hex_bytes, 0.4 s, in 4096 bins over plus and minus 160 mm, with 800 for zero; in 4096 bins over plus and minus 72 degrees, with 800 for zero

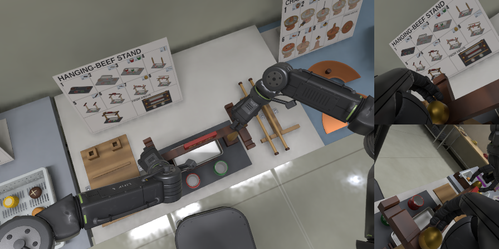R 179 780 239, 0 100 -1, -75 -1 -66, 37, tips 13 15 105, 20 64 105, 6 64 105, -8 34 55, -18 32 50. L -91 785 115, 3 100 -1, 63 -3 -78, 37, tips 13 -15 104, 20 -63 105, 6 -64 105, -8 -34 55, -18 -33 50. Base. Camera 1047, 0 96 28, 100 0 0

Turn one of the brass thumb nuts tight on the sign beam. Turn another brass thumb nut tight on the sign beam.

80E7F780B8057FD7348B48008008008008008008008008008008008008008008007CA7E57F08227EC5D78A6800800800800800800800800800800800800800800800800800800
